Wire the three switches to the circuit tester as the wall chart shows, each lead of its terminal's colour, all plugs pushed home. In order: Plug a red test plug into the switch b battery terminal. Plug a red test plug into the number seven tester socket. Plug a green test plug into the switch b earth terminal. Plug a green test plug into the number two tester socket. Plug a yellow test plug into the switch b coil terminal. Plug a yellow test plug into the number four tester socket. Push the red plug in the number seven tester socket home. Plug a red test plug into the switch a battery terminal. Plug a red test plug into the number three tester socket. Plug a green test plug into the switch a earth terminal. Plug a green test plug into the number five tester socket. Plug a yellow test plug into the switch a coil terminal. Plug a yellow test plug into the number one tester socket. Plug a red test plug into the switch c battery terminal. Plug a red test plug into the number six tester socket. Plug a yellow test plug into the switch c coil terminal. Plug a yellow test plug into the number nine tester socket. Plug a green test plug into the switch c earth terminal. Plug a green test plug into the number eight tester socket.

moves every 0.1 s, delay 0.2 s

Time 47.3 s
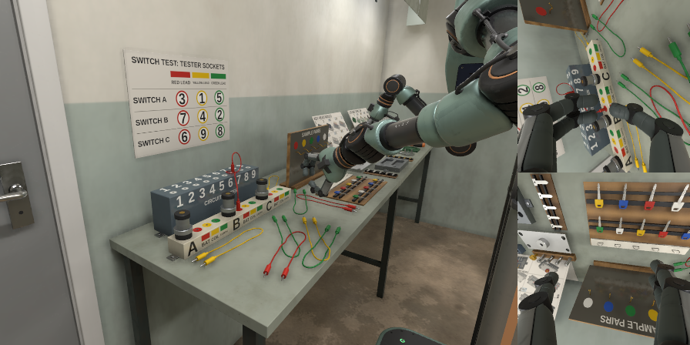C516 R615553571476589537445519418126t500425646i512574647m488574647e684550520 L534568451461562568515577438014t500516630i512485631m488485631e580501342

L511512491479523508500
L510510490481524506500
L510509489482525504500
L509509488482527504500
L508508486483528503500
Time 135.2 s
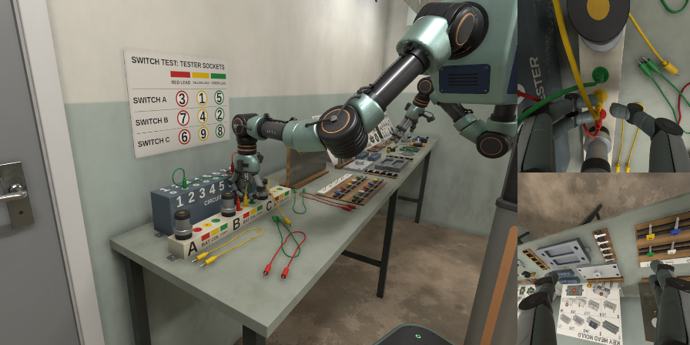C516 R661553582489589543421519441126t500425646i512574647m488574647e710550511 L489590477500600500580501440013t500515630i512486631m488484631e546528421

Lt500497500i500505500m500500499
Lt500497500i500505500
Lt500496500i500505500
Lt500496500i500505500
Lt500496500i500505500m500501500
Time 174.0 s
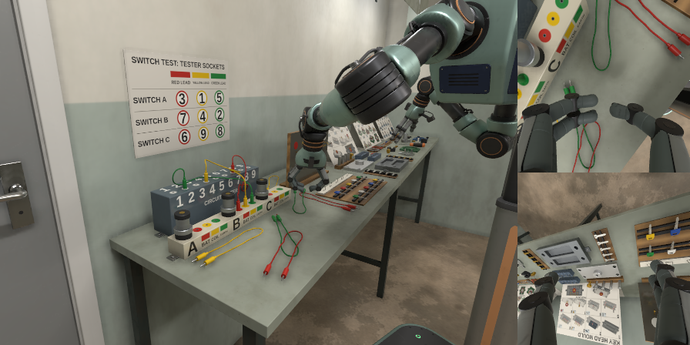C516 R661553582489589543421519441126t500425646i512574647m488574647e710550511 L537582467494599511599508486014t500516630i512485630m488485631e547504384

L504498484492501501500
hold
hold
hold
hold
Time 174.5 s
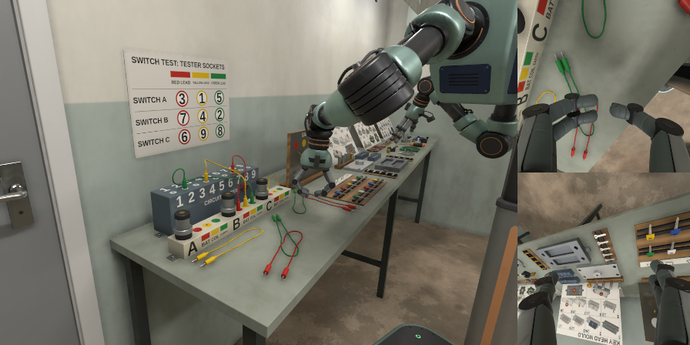C516 R661553582489589543421519441126t500425646i512574647m488574647e710550511 L537582461493600501598507484014t500516630i512485630m488485631e547504384

hold
L502500500
hold
hold
hold
B499502499
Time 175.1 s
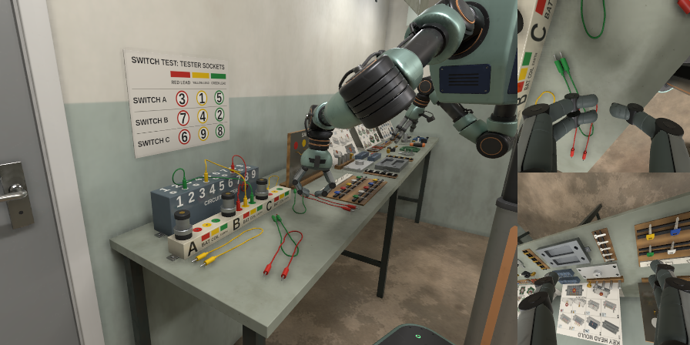C516 R661553582489589543421519441126t500425646i512574647m488574647e710550511 L538582462493600501598507484014t500516630i512485630m488485631e548505384

B494507497
B486514494
B479522491
L500500494 B473530488
B467537485
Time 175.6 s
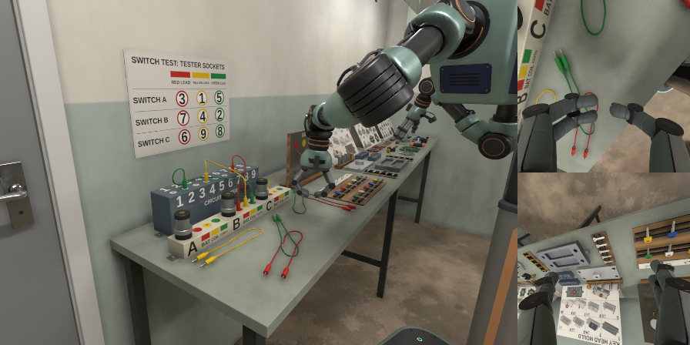C516 R662553573490590543420519443126t500425646i512574647m488574647e709550502 L536582456493600501598508482014t500516630i512485630m488485631e545505378

B461543483
B458547481
B457549480
B456549480
B454551480
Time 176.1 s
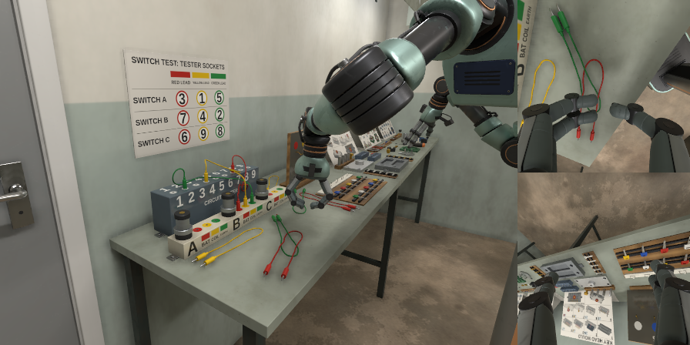C516 R661552544493589544417519448126t500425646i512574647m488574647e704550470 L529582434493600502597507476014t500516630i512485630m488485631e532505356

B457548481
B459546481
L501499500 B464540483
B469534486
B474529488
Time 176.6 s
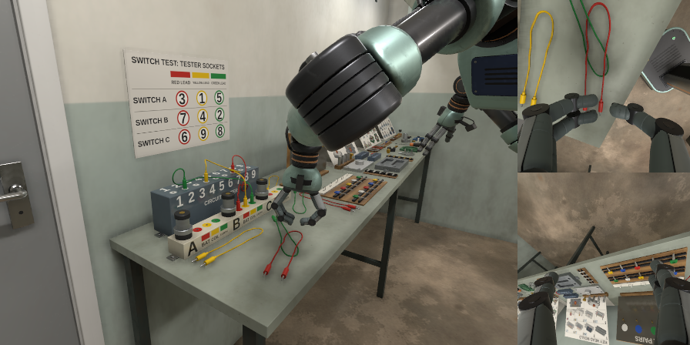C516 R659552511496589545414520454126t500425646i512574647m488574647e696550434 L518582411493600503595507469014t500516630i512485630m488485631e517505333

B481521491
B488513494
hold
hold
hold
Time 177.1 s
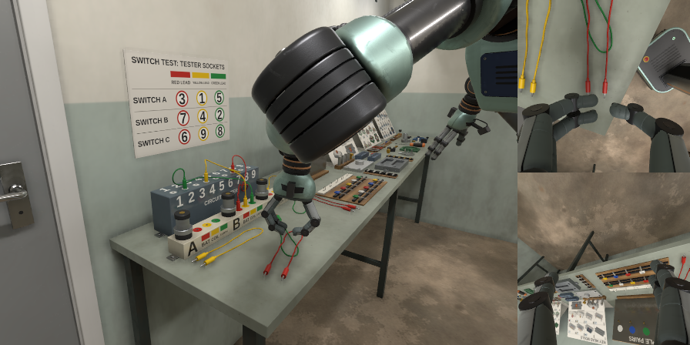C516 R657552498497589545412520456126t500425646i512574647m488574647e693550420 L514582402493600503594507466014t500516630i512485630m488485631e511506324

hold
hold
hold
hold
hold
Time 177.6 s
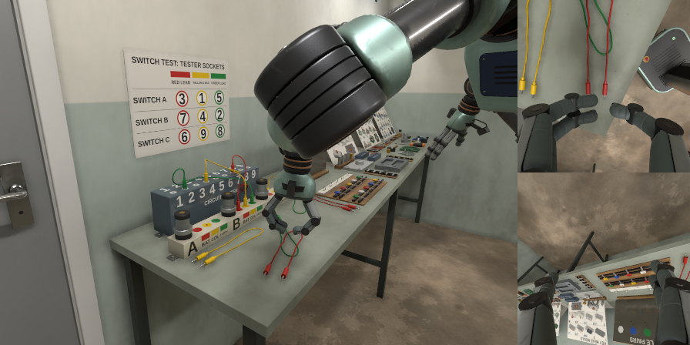C516 R657553499497589545412519456126t500425646i512574647m488574647e693550420 L514582403493600503594507466014t500516630i512485630m488485631e511505325

hold
hold
L500509499
L500519499
L500522499
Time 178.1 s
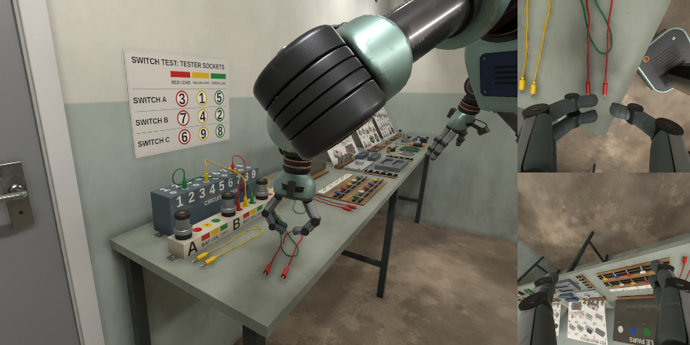C516 R657553499497589545412519456126t500425646i512574647m488574647e693550420 L514585403493600503594507466014t500516630i512485630m488485631e512508324

L501520500
L501516500
L501511500
L501505499
L501501499500500500500
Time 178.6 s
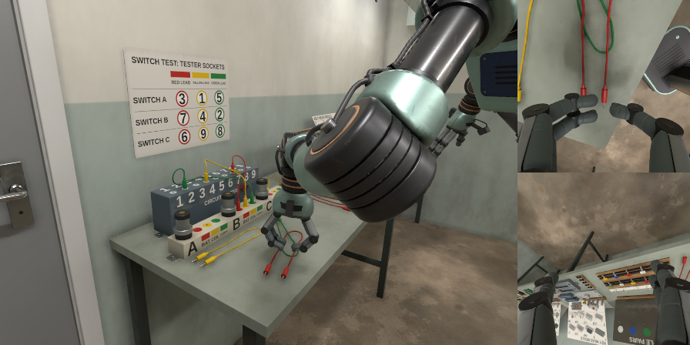C516 R658553499497589545412519456126t500425646i512574647m488574647e693550420 L514594403493600502594507466014t500516630i512485630m488485631e525522323

hold
hold
hold
L500506498
L499514496
L499517495
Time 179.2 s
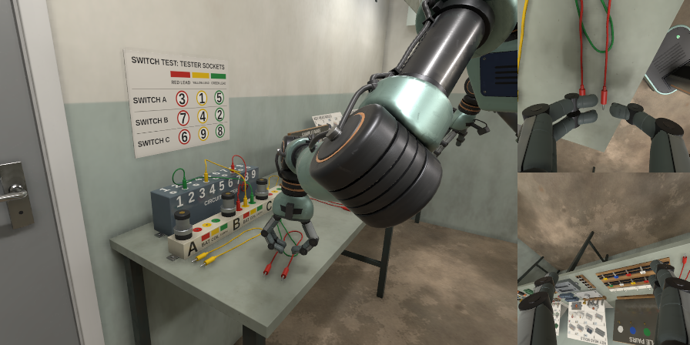C516 R657553499497589545412519456126t500425646i512574647m488574647e693550420 L514595403493600502594507466014t500516630i512485630m488485631e526523324

L499516496
L500517498
L500517499
L500512499
L500507500
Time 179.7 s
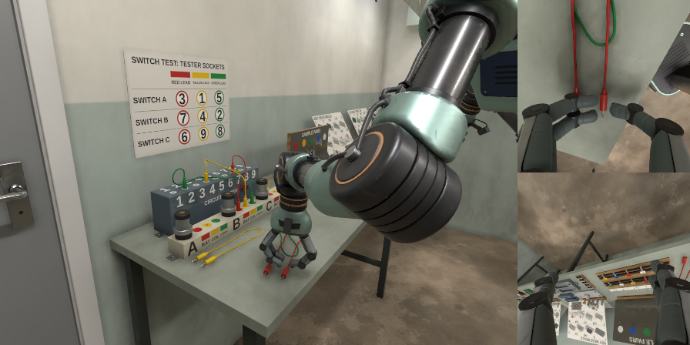C516 R657553499497589545412519456126t500425646i512574647m488574647e693550420 L513604401494600502594507466014t500516630i512485630m488485631e533529324

L500504500
L500502499
L501501499
L501500499
hold
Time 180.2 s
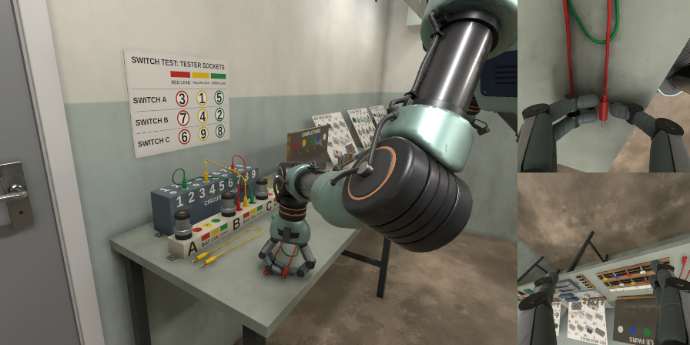C516 R657553499497589545412519456126t500425646i512574647m488574647e693550420 L513608401493600502594507466014t500516630i512485630m488485631e535531325

hold
hold
hold
L500499499
hold
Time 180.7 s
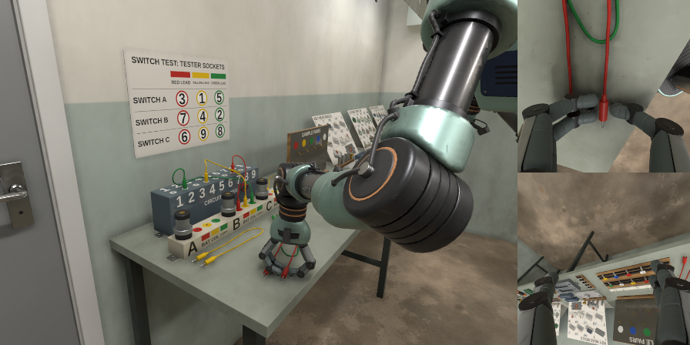C516 R657553499497589545412519456126t500425646i512574647m488574647e693550420 L513608402493600502594507466014t500516630i512485630m488485630e535531325

hold
hold
hold
hold
Lt500496500i500504500m500504500
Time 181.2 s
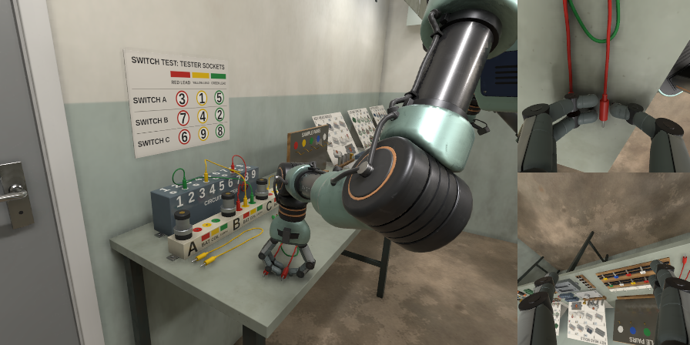C516 R657553499497589545412519456126t500425646i512574647m488574647e693550420 L513608401493600502594507466014t500516630i512485630m488485630e535531325

Lt500495500i500505500m500505500
Li500505500m500505500
Lt500501500i500505500m500501500
Lt500499498i500501499m500501499
Lt500497497i500502498m500502498
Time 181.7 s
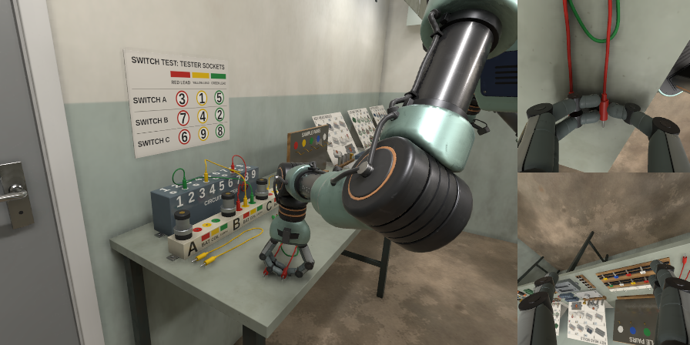C516 R657553499497589545412519456126t500425646i512574647m488574647e693550420 L513608401493600502594507466007t500513630i512488631m488489631e535531325

Lt500495497i500502498m500504498
Lm500503498
Lt500495498i500503498m500504498
L501497500i500504498
L501495500t500497499i500502499m500502499
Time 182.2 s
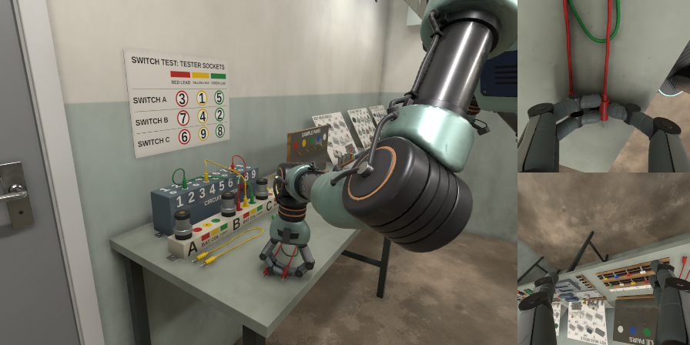C516 R657553499497589545412519456126t500425646i512574647m488574647e693550420 L513608401493600502594507466006t500513629i512489630m488489630e535531325

L500492499t500498499
L501489499
L501486499
L501485499
L500489500
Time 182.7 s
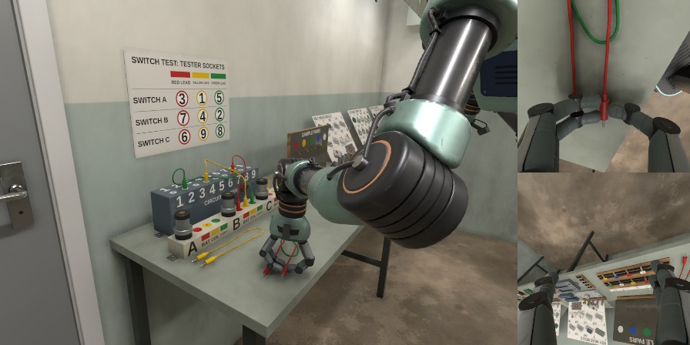C516 R657553499497589545412519456126t500425646i512574647m488574647e693550420 L513604401493600502594507466006t500512629i512489630m488489630e531528324

hold
hold
L501499499
L502497500t500497499i500503499
L504488502502502502500
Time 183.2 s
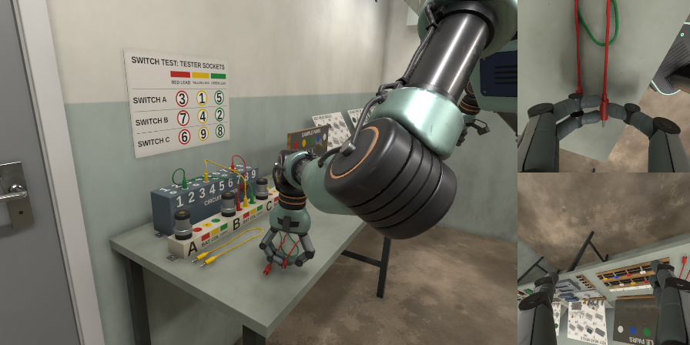C516 R657553499497589545412519456126t500425646i512574647m488574647e693550420 L513601401493600502594507466006t500512629i512489630m488489630e529526323

L508480506505505504500
L516478512509510507500m500503499
L523480518514515510500
L528482523518518512500
L531482526521519513500
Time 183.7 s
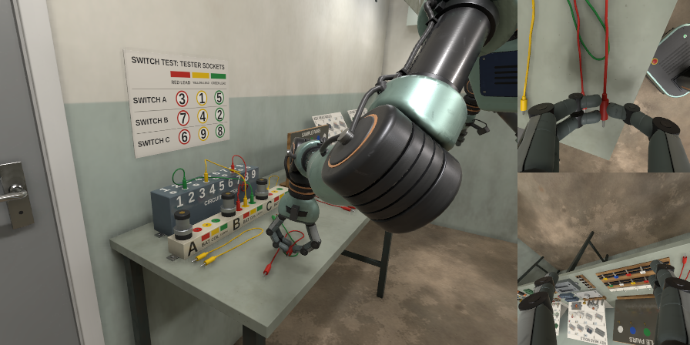C516 R657553499497589545412519456126t500425646i512574647m488574647e693550420 L518593407485597517587521456006t500512630i512489631m488489630e530523319

L533481527523519513500t500496498i500504498
L533481527524518512500
L533480528526517511500t500495497i500505497m500504498
L532478528528515510500
L529475524529511509500t500494496m500505498
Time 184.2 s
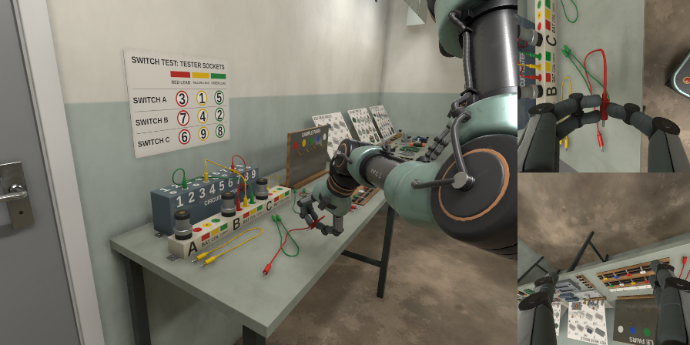C516 R658553499497589545412519456126t500425646i512574647m488574647e693550420 L537581424479573565559562449005t500512630i512489630m488490630e558527309

L524472520530507508500
L513468512528500509500t500493496i500506497m500506498
L501465505525494510500
L494464498523490512500t500492495i500507496m500507496
Re500500500 L487462492522485513500
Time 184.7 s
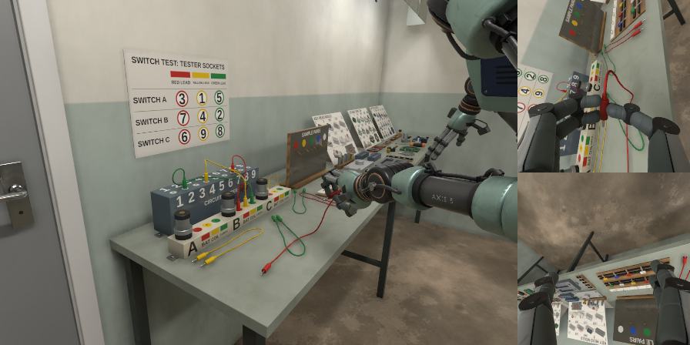C516 R658553499497589545412519456126t500425646i512574647m488574647e693550420 L545566432474534590545587480005t500512629i512489631m488490631e584525306

L481458488522481514500t500490495i500508496m500508496
L474457485522479514500
L469458482521478512500t500489494i500509495m500509495
L461458479518475509500
L456457478516473506500t500489493i500510494m500510494
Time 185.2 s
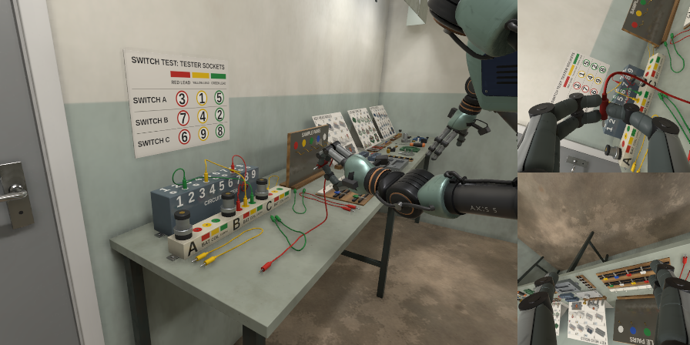C516 R658553499497589545412519456126t500425646i512574647m488574647e693550420 L531541424438486577519593532005t500512630i512489631m488490631e599524310

L453457478514472504500
L455458481512471502500t500488492i500511494m500511494
L457459485511469500500
L461460489511468499500t500487491i500512493m500512493
L465460492510467499500
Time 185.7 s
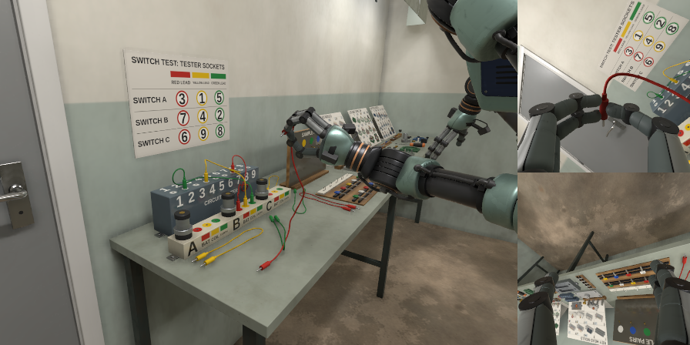C516 R658553499497589545412519456126t500425646i512574647m488574647e693550420 L508521414412470536493584553005t500512630i512489631m488490631e593535321

L471461495509468500500
L477461498509468500500t500486490i500513492m500513492
L484461501509468501500
L492461503508467501500
L500460506507467502500
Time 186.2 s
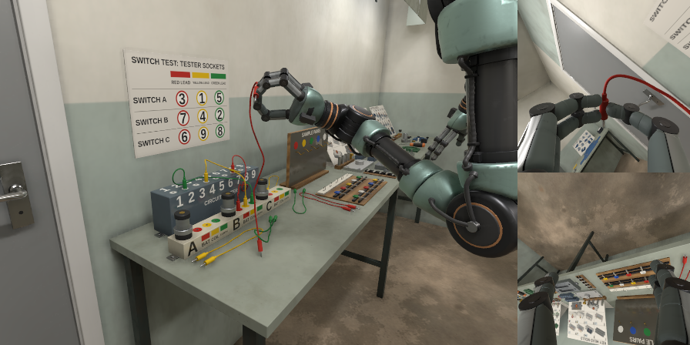C516 R658553499497589545412519456126t500425646i512574647m488574647e693550420 L494501411408469476461575553005t500512630i512490631m488490631e580550359

L507460509505468502500
L515459512504468503500
L522457515502469504500
L526460516497472506500
L527464515492477507500
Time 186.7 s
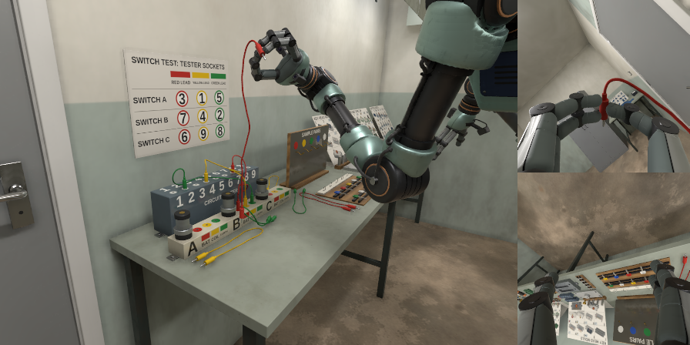C516 R658553499497589545412519456126t500425646i512574647m488574647e693550420 L500480416439470426433569527005t500512630i512490631m488490631e563543399

L524472513489483507500
L521480510489489507500
L515487506491493505500
L507494502495497502500
hold
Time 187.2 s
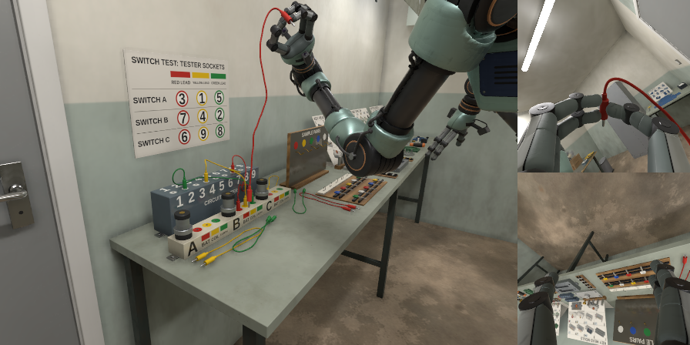C516 R658553499497589545412519456126t500425646i512574647m488574647e693550420 L512467422467452419422562495005t500512630i512490631m488490631e559537408

hold
L499499499500500501500
hold
L500499498
hold
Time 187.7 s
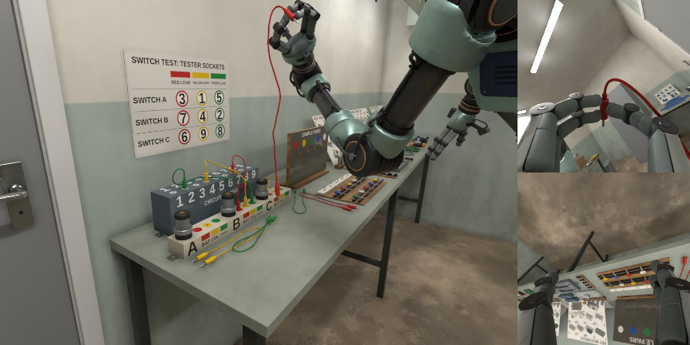C516 R658553499497589545412519456126t500425646i512574647m488574647e693550420 L513466423468450420421561493005t500512630i512489631m488490631e558537407

hold
L500499497
hold
hold
hold
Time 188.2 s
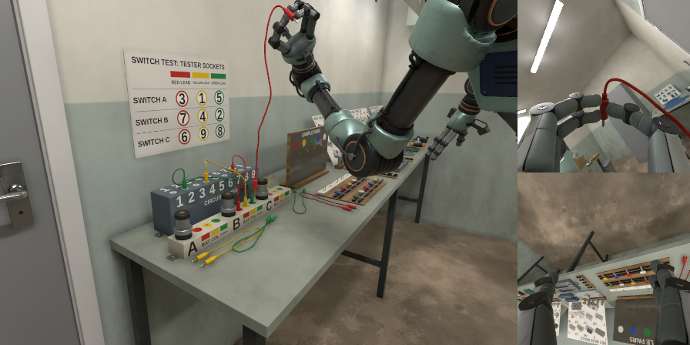C516 R658553499497589545412519456126t500425646i512574647m488574647e693550420 L512466422468450420421561493005t500512630i512489631m488490631e558537407

hold
hold
hold
hold
hold
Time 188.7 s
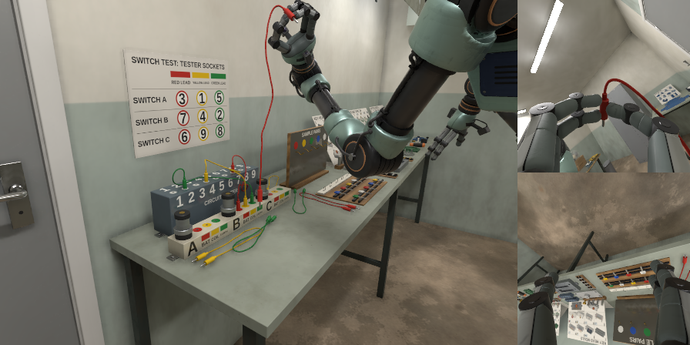C516 R658553499497589545412519456126t500425646i512574647m488574647e693550420 L512466422468450420421561493005t500512630i512489631m488490631e558537407

hold
hold
hold
hold
Lt500485490i500513491m500514491
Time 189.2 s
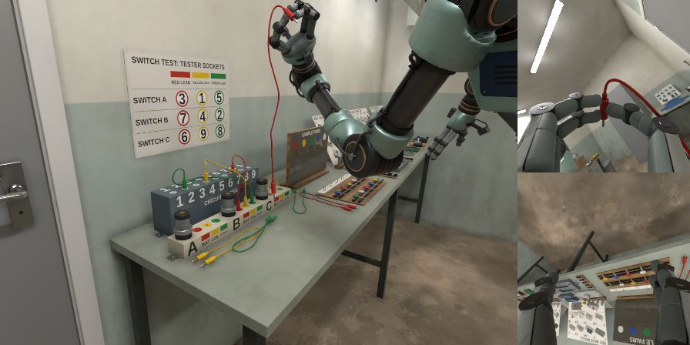C516 R658553499497589545412519456126t500425646i512574647m488574647e693550420 L512466422468450420421561493005t500512630i512489631m488490631e558537407

hold
hold
hold
hold
hold
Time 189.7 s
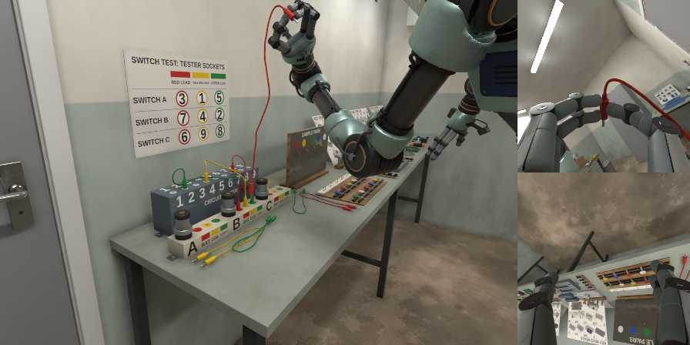C516 R658553499497589545412519456126t500425646i512574647m488574647e693550420 L512466422468450420421561493005t500512630i512490631m488490631e558537407

hold
hold
hold
hold
hold
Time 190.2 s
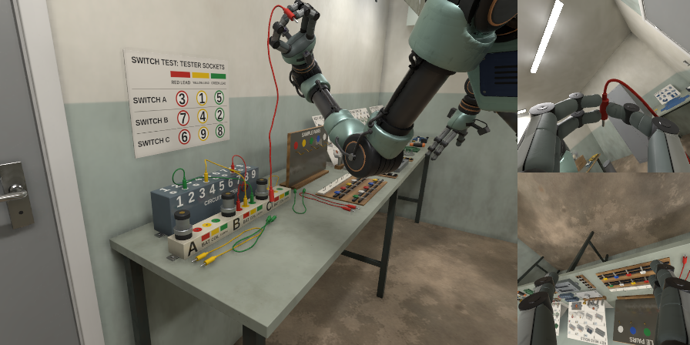C516 R658553499497589545412519456126t500425646i512574647m488574647e693550420 L512466422468450420421561493005t500512630i512490631m488490631e558537407

hold
hold
hold
hold
hold
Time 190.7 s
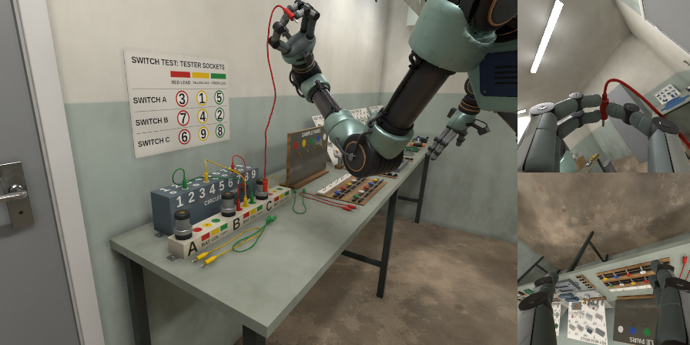C516 R658553499497589545412519456126t500425646i512574647m488574647e693550420 L512466422468450420421561493005t500512630i512490631m488490631e558537407

hold
hold
hold
hold
hold
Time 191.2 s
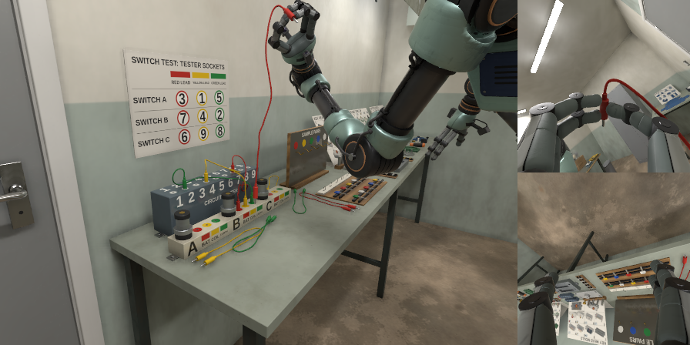C516 R658553499497589545412519456126t500425646i512574647m488574647e693550420 L512466422468450420421561493005t500512630i512490631m488490631e558537407

hold
hold
hold
hold
hold
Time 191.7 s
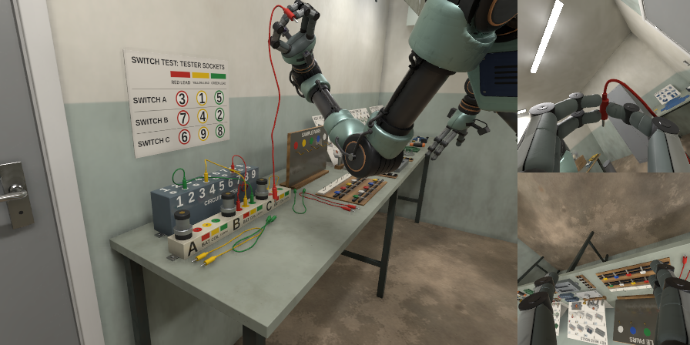C516 R658553499497589545412519456126t500425646i512574647m488574647e693550420 L512466422468450420421561493005t500512630i512490631m488490631e558537407

hold
hold
hold
hold
hold
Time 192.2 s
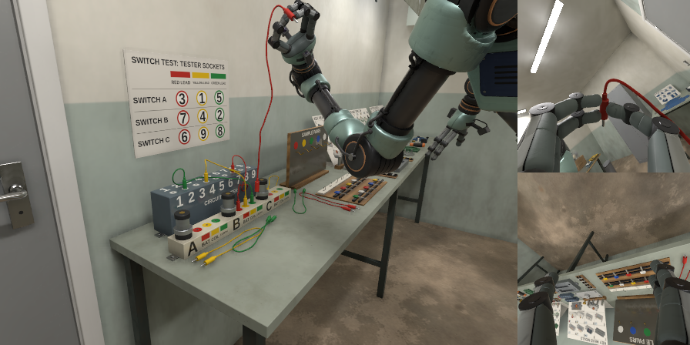C516 R658553499497589545412519456126t500425646i512574647m488574647e693550420 L512466422468450420421561493005t500512630i512490631m488490631e558537407

hold
hold
hold
hold
hold
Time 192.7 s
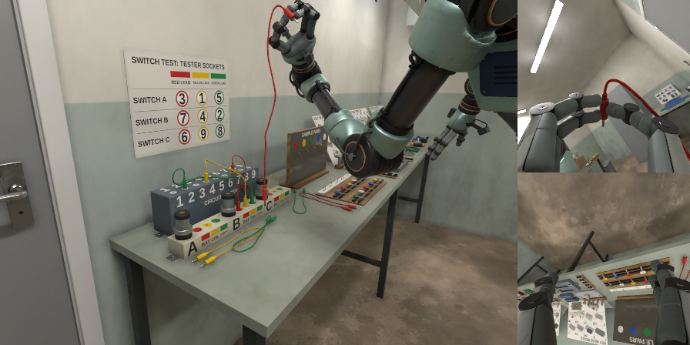C516 R658553499497589545412519456126t500425646i512574647m488574647e693550420 L512466422468450420421561493005t500512630i512490631m488490631e558537407

hold
hold
hold
hold
hold
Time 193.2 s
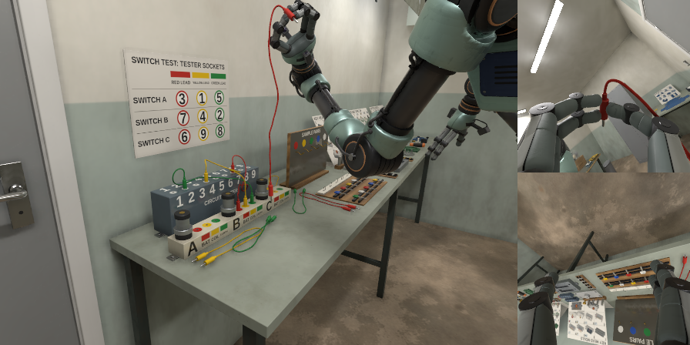C516 R658553499497589545412519456126t500425646i512574647m488574647e693550420 L512466422468450420421561493005t500512630i512490631m488490631e558537407

hold
hold
hold
hold
hold
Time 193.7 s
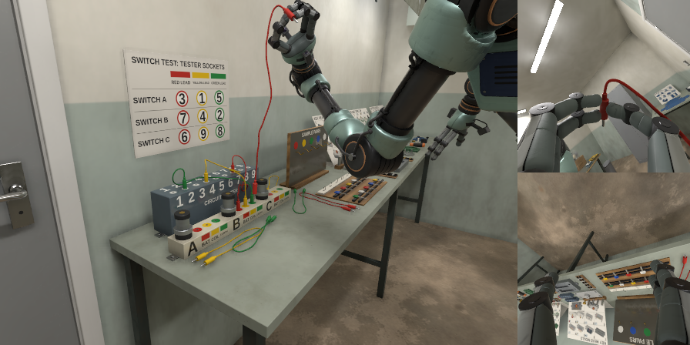C516 R658553499497589545412519456126t500425646i512574647m488574647e693550420 L512466422468450420421561493005t500512630i512490631m488490631e558537407

hold
hold
hold
hold
hold
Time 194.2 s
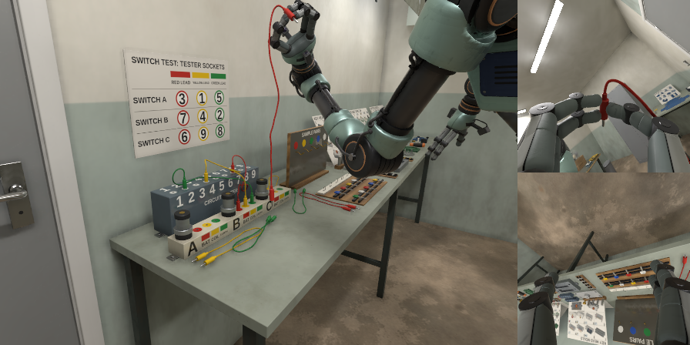C516 R658553499497589545412519456126t500425646i512574647m488574647e693550420 L512466422468450420421561493005t500512630i512490631m488490631e558537407

hold
hold
hold
hold
hold
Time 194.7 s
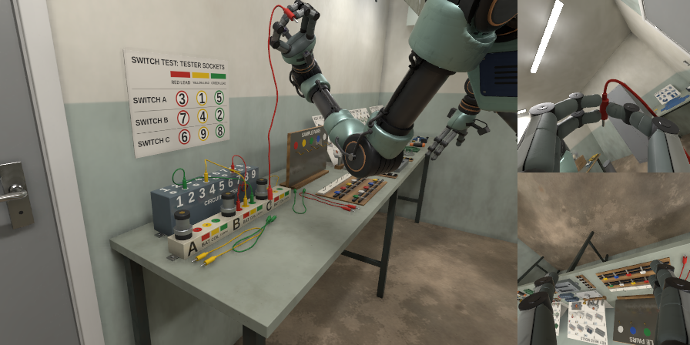C516 R658553499497589545412519456126t500425646i512574647m488574647e693550420 L512466422468450420421561493005t500512630i512490631m488490631e558537407

hold
hold
hold
hold
hold
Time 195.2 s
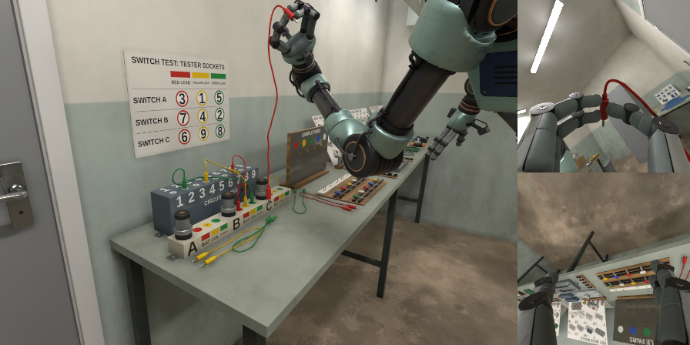C516 R658553499497589545412519456126t500425646i512574647m488574647e693550420 L512466422468450420421561493005t500512630i512490631m488490631e558537407

hold
hold
hold
hold
hold
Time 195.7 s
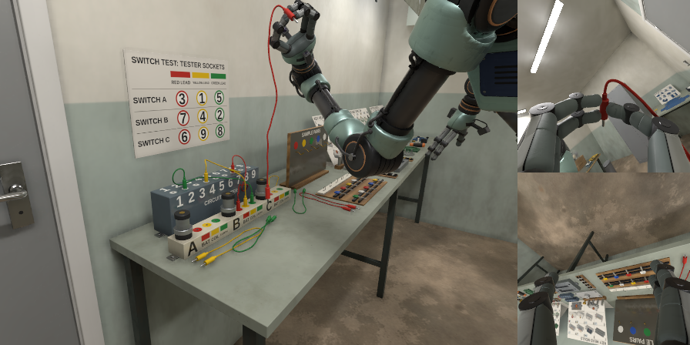C516 R658553499497589545412519456126t500425646i512574647m488574647e693550420 L512466422468450420421561493005t500512630i512490631m488490631e558537407

hold
hold
hold
hold
hold
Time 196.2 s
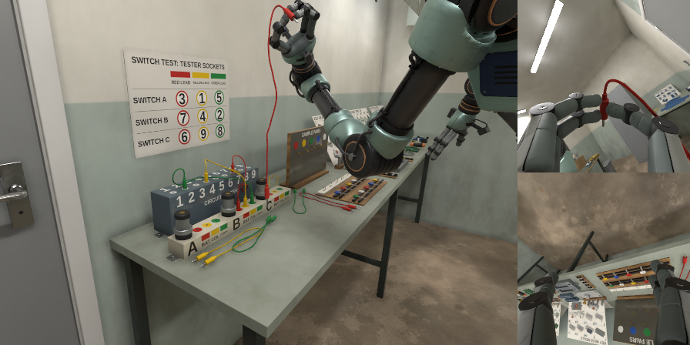C516 R658553499497589545412519456126t500425646i512574647m488574647e693550420 L512466422468450420421561493005t500512630i512490631m488490631e558537407

hold
hold
hold
L501500498
L501502496502501500500
L501504494504501501500
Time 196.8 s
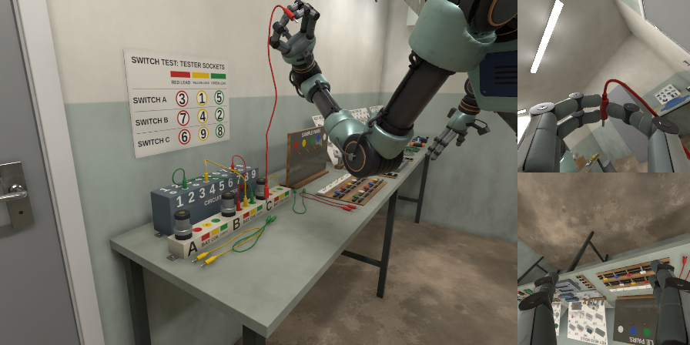C516 R658553499497589545412519456126t500425646i512574647m488574647e693550420 L513466422468450420421561493005t500512630i512490631m488490631e558538407

L500506491506501501500m500514490
L500507489507501501500
L500509488508501502500
L501511487508501502500
L501513486508502503500
